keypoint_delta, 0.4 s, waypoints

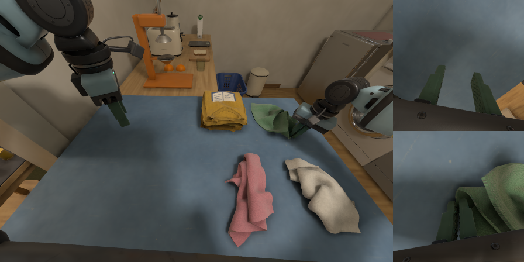R 391 410 354, -13 99 10, -78 -16 61, 5. L -188 227 258, 0 100 0, 46 0 -89, 40. Base. Head 3 48. Camera 1225, 0 74 67, 100 0 0

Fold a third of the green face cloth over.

R498501501504501498497499504 L500500500 B500500500
